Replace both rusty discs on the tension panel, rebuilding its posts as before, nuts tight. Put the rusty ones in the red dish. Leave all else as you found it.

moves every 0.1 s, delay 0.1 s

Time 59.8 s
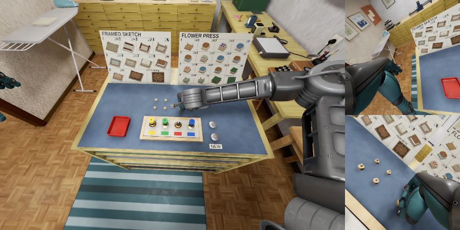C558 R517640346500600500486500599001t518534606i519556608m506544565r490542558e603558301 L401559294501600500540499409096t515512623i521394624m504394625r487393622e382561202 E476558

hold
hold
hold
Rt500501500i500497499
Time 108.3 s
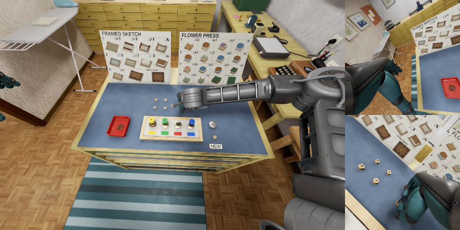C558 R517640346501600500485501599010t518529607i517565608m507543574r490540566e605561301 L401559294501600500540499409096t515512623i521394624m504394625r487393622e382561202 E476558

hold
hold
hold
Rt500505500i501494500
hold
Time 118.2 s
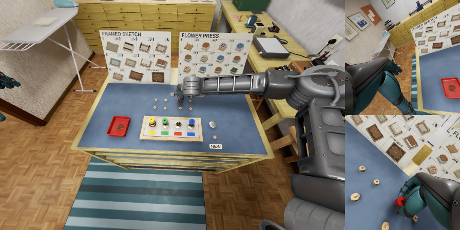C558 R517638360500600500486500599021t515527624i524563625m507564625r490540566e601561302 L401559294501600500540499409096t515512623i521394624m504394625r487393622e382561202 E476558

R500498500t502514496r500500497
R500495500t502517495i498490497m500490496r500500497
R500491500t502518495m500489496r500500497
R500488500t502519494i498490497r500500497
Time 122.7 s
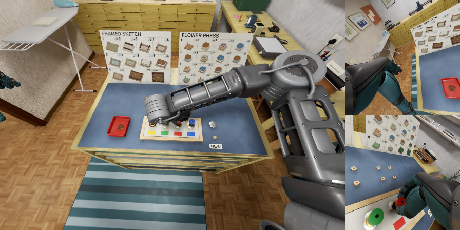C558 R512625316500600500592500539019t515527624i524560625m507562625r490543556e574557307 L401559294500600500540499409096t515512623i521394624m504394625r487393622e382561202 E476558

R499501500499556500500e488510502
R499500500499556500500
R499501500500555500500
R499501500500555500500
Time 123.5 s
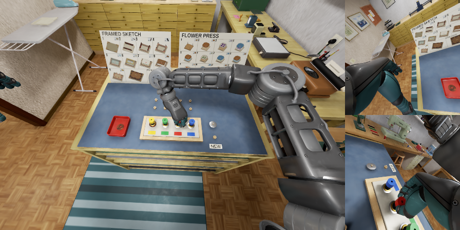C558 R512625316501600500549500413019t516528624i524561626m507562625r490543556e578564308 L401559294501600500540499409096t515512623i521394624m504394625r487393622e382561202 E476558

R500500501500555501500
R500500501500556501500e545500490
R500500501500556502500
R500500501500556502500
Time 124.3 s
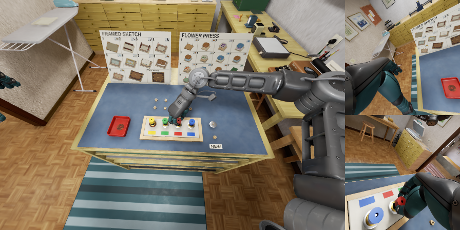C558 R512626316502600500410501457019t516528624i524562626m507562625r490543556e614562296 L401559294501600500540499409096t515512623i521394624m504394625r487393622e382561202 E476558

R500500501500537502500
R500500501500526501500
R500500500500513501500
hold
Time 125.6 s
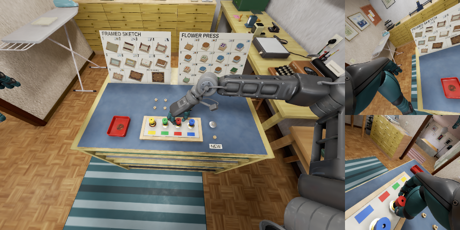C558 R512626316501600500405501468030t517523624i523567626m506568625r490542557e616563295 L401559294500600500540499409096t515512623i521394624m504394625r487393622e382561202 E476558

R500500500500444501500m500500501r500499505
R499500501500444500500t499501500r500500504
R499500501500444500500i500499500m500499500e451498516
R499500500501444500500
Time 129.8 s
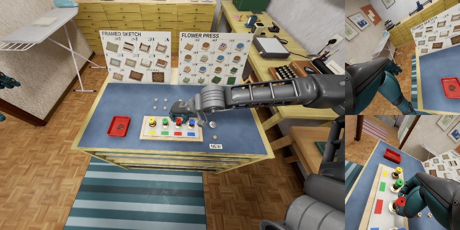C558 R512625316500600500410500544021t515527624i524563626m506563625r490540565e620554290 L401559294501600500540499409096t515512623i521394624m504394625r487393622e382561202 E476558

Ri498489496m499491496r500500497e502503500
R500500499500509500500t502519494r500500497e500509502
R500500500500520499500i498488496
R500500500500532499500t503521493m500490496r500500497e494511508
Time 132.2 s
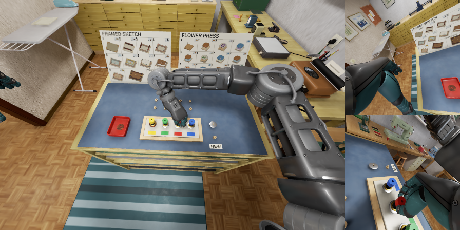C558 R512626316500600500544500410019t516528624i523563626m506562625r489543555e580565308 L401559294501600500540499409096t515512623i521394624m504394625r487393622e382561202 E476558

R501500501499555501500
R501501501500555500500e545498490
R501501501500556500500
R501501501500556501500
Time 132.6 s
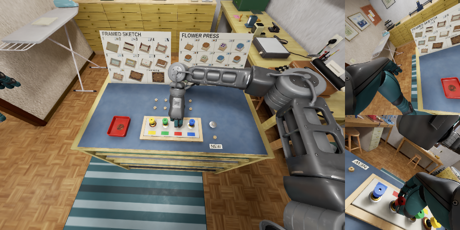C558 R512626316501600500469500405019t516529624i523563626m506562625r489543555e597565304 L401559294501600500540499409096t515512623i521394624m504394625r487393622e382561202 E476558

R501501501500556501500
R501501501500554501500
R501501500500551501500
R501501500500547501500t503521493e529490481
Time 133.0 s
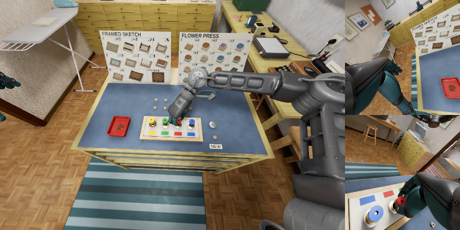C558 R512626316501600500416501446019t516529624i523563626m506562625r489543555e611565298 L401559294501600500540499409096t515512623i521394624m504394625r487393622e382561202 E476558

R501500500500539501500
R501500500500529501500
R500500500500515501500
hold
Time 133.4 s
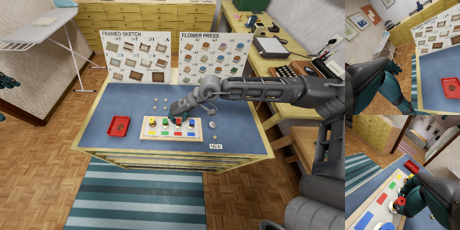C558 R512626316500600499400500502019t516529624i523563626m506562625r489543555e620561292 L401559294501600500540499409096t515512623i521394624m504394625r487393622e382561202 E476558

hold
Rt503519495i498488496m500492497
R501501500500499500500t501509498i499494498m500496499
R501501500500494500500t500499500i500501500m500501500
R501501500500487499500t500498500i500503500m500503500
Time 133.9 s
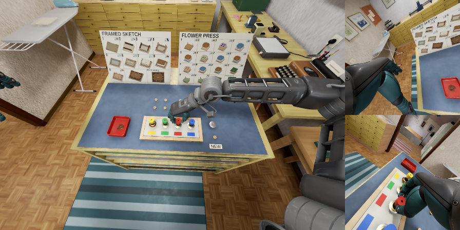C558 R512626316500600499400500502020t516528624i523564626m506562625r489543555e620561292 L401559294501600500540499409096t515512623i521394624m504394625r487393622e382561202 E476558

R501501500500473499500t500496500i500504500m500504500
R500501500500461500500t499493500i500507500m500507500r500499503
R500500500500452500500t499496500i500506499m500507500r500499505
R500500500500447500500i500503499r501499505
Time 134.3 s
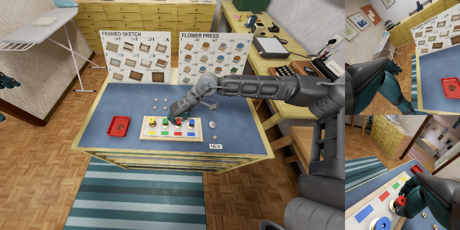C558 R512626316501600499408500460032t515523624i523570626m506569625r489542557e613564297 L401559294500600500540499409096t515512623i521394624m504394625r487393622e382561202 E476558

R499499500500444500500m500501500r501499505
R499500500500444501500t500501500i500499500r500499505
R499500500500444500500r500499505
R500500501500444500500r500499503
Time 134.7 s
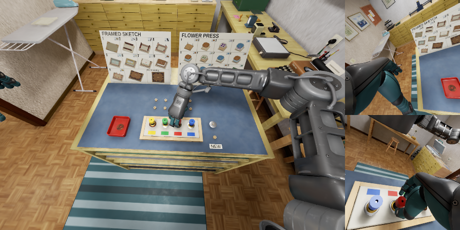C558 R512626316500600500454500411034t515522624i523572625m506571625r490541563e599566304 L401559294500600500540499409096t515512623i521394624m504394625r487393622e382561202 E476558

R500500501501444500500
R500500501501444500500e458494506
R499500500501443499500e460482502
R499500501501443499500e462465497
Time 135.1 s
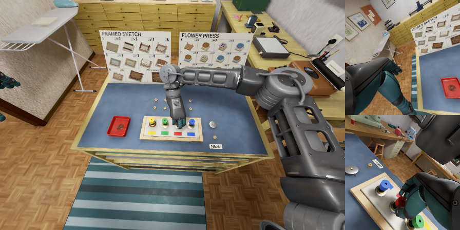C558 R512626316499600499532499405033t515523624i523571625m506571625r490540566e582566308 L401559294500600500540499409096t515512623i521394624m504394625r487393622e382561202 E476558

R500500501501444500500e469456492
R501499501501444500500e477462491
R501500500501444500500e486470491
R500500500500444500500
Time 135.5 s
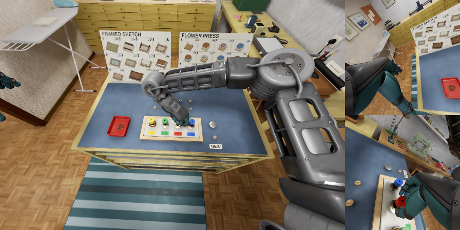C558 R512626316500600500590500457033t515523624i523571625m506571625r490540566e569552306 L401559294501600500540499409096t515512623i521394624m504394625r487393622e382561202 E476558

R500500500500444500500e505482494
R499500500500444500500
R500500499500444500500
R500500499500444500500
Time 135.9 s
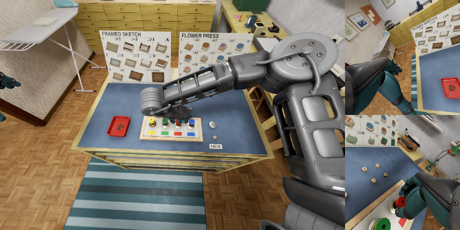C558 R512626316500600500589500545033t515523624i523571625m506571625r490540566e572543303 L401559294501600500540499409096t515512623i521394624m504394625r487393622e382561202 E476558

R500500500500445500500e538498497
R500500500500445500500
R500500500500444500500
R500499499500444500500
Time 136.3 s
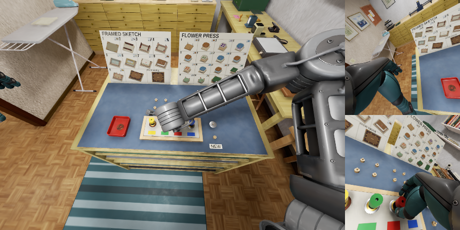C558 R512626316501600500530500595033t515523624i523571625m506571625r490540566e590543301 L401559294501600500540499409096t515512623i521394624m504394625r487393622e382561202 E476558

R500499499500445501500
R501500500500446501500e559525484
R501500501500449500500
R501501501500455500500
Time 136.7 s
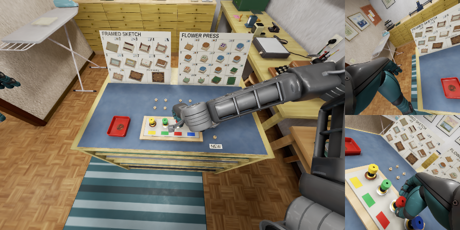C558 R512626316501600500463500593033t515523624i523571625m506571625r490540566e607548296 L401559294501600500540499409096t515512623i521394624m504394625r487393622e382561202 E476558

R500500501500459501500
R500500501500466501500
R500499501500474501500e510513496
R500500501500485500500
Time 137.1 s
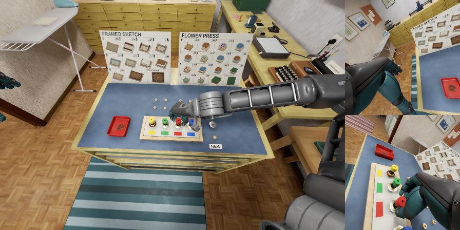C558 R512626316500600500417500556033t515523624i523571625m506571625r490540566e619554291 L401559294501600500540499409096t515512623i521394624m504394625r487393622e382561202 E476558

R501500501500494500500
hold
R500500500
Rt500502500i500498500m500498500
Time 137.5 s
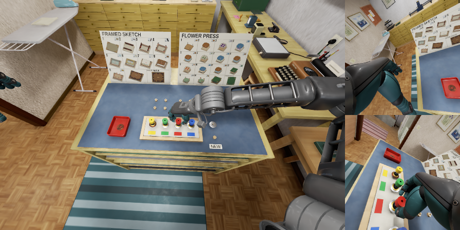C558 R512626316500600500410500544033t515523624i523571625m506571625r490540566e621556291 L401560294501600500540499409096t515512623i521394624m504394625r487393622e382561202 E476558

Rt500504500i500496500m500495500
Rt500504500i500496500
Rt500504500i500496500m500495500
Rt500504500i500496500m500495500
Rt500501500i500496500m500495500
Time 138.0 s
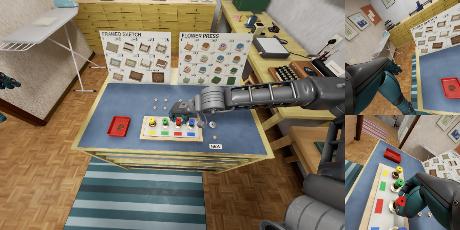C558 R512626316500600500410500544024t515527624i523566625m506566625r490540566e620556291 L401560294501600500540499409096t515512623i521394624m504394625r487393622e382561202 E476558

Rt500498500i500495500m500500499
Rt500502500i500499500m500498499
Rt501511498i500497499m500495498r500500499
Rt501517495i499494497m500491497r500500497
Rt501515496i499493498
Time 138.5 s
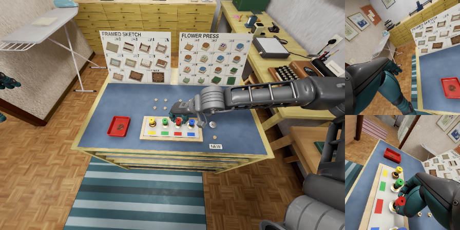C558 R512626316500600500410500544020t516529624i524563625m506564625r490540565e620556291 L401560294501600500540499409096t515512623i521394624m504394625r487393622e382561202 E476558

R500500500499507500500t501515496i499493498m500491497r500500497
R500500500499518500500r500500497
R500500500500531499500e492503507
R499500500500541499500r500500497e483510514
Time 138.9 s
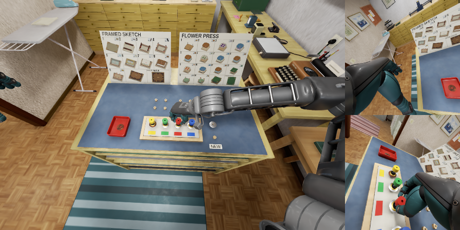C558 R512626316500600499419501559020t515529624i524563625m507564625r490540561e620556291 L401560294501600500540499409096t515512623i521394624m504394625r487393622e382561202 E476558

R499500500500548500500t501516495i498492498m499490496
R499500500500552500500t501519494i498491497m499489495r500501497
R500500500500554500500t502521493m499488495
R500500500500555500500i499491497r500501498e445488519
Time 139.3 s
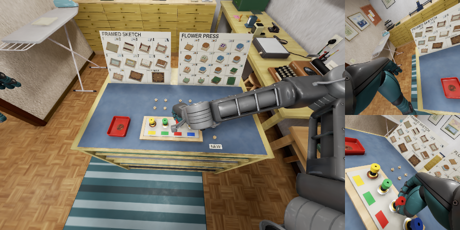C558 R512626316500600499484501599019t515529624i523563625m506564625r490541558e605557300 L401560294500600500540499409096t515512623i521394624m504394625r487393622e382561202 E476558

R500500500500555499500r500501498e442486515
R500500500500555499500r500501499
R499500500500555499500e448487506
R500501500500555499500e451478500
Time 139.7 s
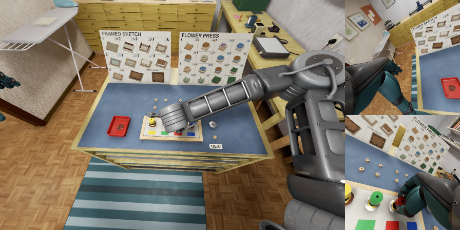C558 R512626316500600500558500581019t515529624i524562625m506564625r490542556e583552305 L401559294501600500540499409096t515512623i521394624m504394625r487393622e382561202 E476558

R500500501500555499500e457478496
R500500501499555500500e466486496
R500500501499556500500
R500500500500556500500e486507502
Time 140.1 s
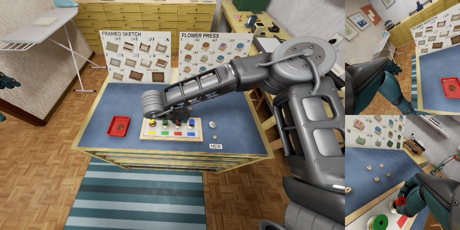C558 R512626316500600500599500517019t515529624i524562625m506564625r490542556e569547304 L401559294500600500540499409096t515512623i521394624m504394625r487393622e382561202 E476558

R500500500500555500500
R500500501499555500500
R500500501499555500500e509509503
R500500500500555500500
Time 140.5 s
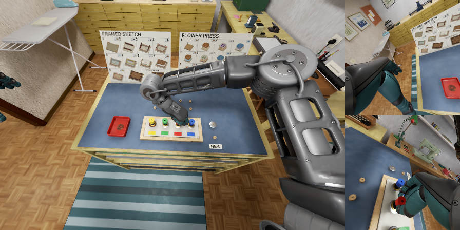C558 R512626316501600499587499451019t515529624i524562625m506564625r490542556e568551305 L401560294500600500540499409096t515512623i521394624m504394625r487393622e382561202 E476558

R500500500500555500500
R500500501500555501500
R500500500500555500500
R501500500500555500500
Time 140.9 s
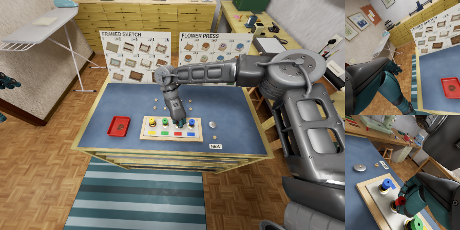C558 R512626316500600500527500404019t515530624i524563625m506564625r490542556e577554306 L401560294501600500540499409096t515512623i521394624m504394625r487393622e382561202 E476558

R501500500500554500500
R501500500501554500500
R500500500501555500500
R500501500500555501500
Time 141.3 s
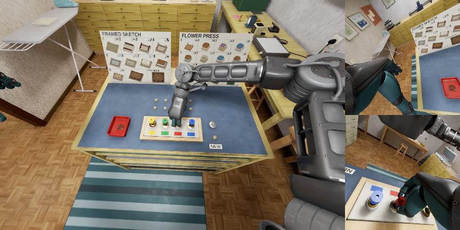C558 R512626316501600500443501418019t515529624i524563625m506564625r490542556e599554302 L401560294501600500540499409096t515512623i521394624m504394625r487393622e382561202 E476558

R501501500500554501500t504520493m500487495r500501499e545500480
R501500500500552500500
R500500500500547500500
R500500500501539500500e518491486
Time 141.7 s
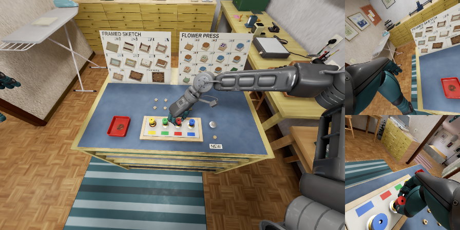C558 R512626316501600499403500477019t516529624i524563625m507563625r490543555e614551294 L401559294501600500540499409096t515512623i521394624m504394625r487393622e382561202 E476558

R500500499501528501500
R500500499500515501500e507500495
hold
hold
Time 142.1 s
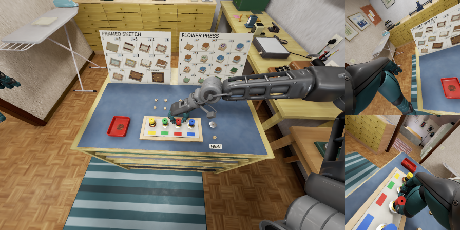C558 R512626316499600500400499503019t517529624i524563625m507563625r490543555e617550291 L401559294501600500540499409096t515512623i521394624m504394625r487393622e382561202 E476558

hold
Rt501514496i499494498m499492497
R500500500500498499500t500503499i500499499m500498499e501506502
R500500500500493499500t500498500i500502500m500501500e501514504
R500500500500487500500t500497500i500504500m501504500
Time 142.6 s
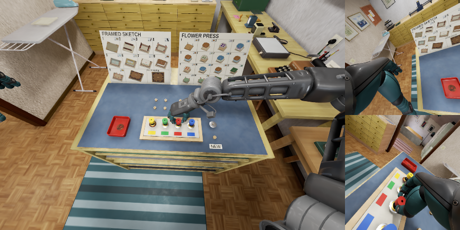C558 R512626316500600500400500501021t516528624i524563625m506564625r490543555e617551291 L401559294501600500540499409096t515512623i521394624m504394625r487393622e382561202 E476558

R500500500500474500500t500495500i500506500m500507500r500499501e496524509
R501500500500461500500t499495500i500506500m500507500r500499505e486527515
R501501501500452500500t499497500m500504500r500498508
R500500501500447500500t499499500m500501500r500498508
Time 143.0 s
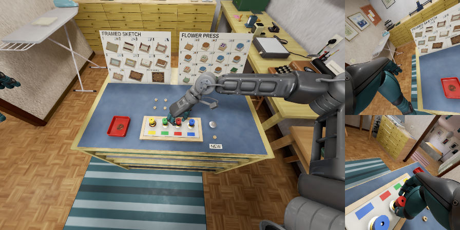C558 R512626316501600500408500460033t516523624i524570625m507571625r490542558e615560295 L401559294500600500540499409096t515512623i521394624m504394625r487393622e382561202 E476558

R499500500500445500500
R499500500500444500500r500499503
R500500500500444500500
R500500500500443500500r500500501e451495512
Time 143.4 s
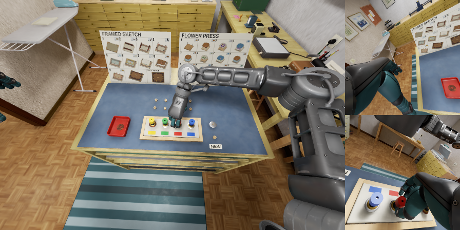C558 R512626316500600500473499404034t515522624i524571625m507571625r490540566e594564305 L401559294500600500540499409096t515512623i521394624m504394625r487393622e382561202 E476558

R500500500500443499500
R500500501501444499500
R500501501501444500500e463491502
R500500501501444500500e468476497
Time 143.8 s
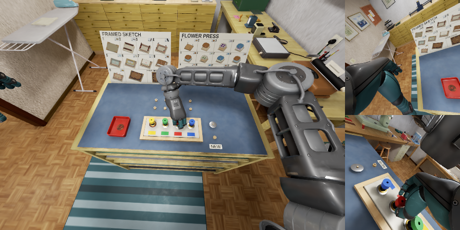C558 R512626316500600499541499409034t515522624i524571625m507571625r490540566e580563308 L401560294500600500540499409096t515512623i521394624m504394625r487393622e382561202 E476558

R500499501501444500500e472472495
R500500501501444500500
R500501500500444500500
R500500499500444500500
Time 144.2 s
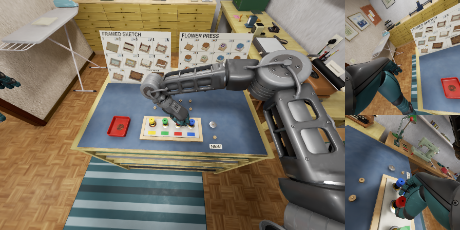C558 R512626316500600499597500476034t515522624i524571625m507571625r490540566e569554306 L401559294501600500540499409096t515512623i521394624m504394625r487393622e382561202 E476558

R500499500501444500500
R500500500501444500500e514485496
R500500500500444500500
R500500499500444500500
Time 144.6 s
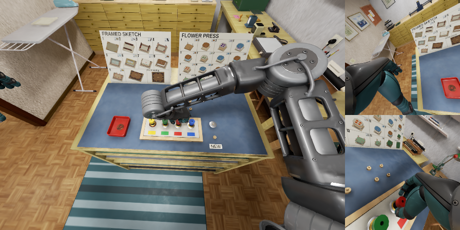C558 R512626316500600500584500554034t515522624i524571625m507571625r490540566e574548305 L401559294501600500540499409096t515512623i521394624m504394625r487393622e382561202 E476558

R500500499500445500500
R500500500500445500500
R500500500500444500500e549498490
R500500500500444500500
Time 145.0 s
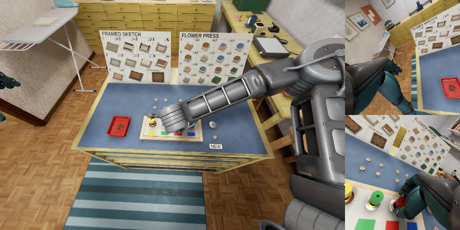C558 R512626316501600500531500595034t515522624i524571625m507571625r490540566e586547303 L401559294501600500540499409096t515512623i521394624m504394625r487393622e382561202 E476558

R500499500500444501500
R501500500499444501500
R501500500500448500500e547513480
R501500501500454501500
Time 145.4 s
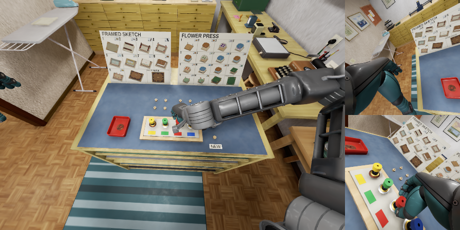C558 R512626316501600499453501588034t515522624i524571625m507571625r490540566e608550297 L401560294501600500540499409096t515512623i521394624m504394625r487393622e382561202 E476558

R500500501500459501500
R500500501500467501500
R500499501500476500500e509511497
R500500501500486500500
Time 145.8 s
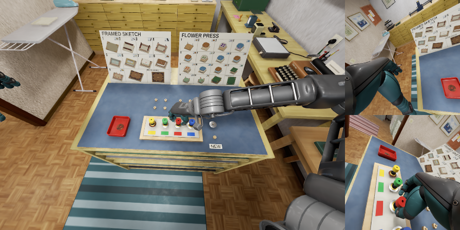C558 R512626316500600500413500549034t515522624i524571625m507571625r490540566e620555291 L401559294501600500540499409096t515512623i521394624m504394625r487393622e382561202 E476558

hold
hold
hold
Rt500504501i499496501m500495500
Rt500504501
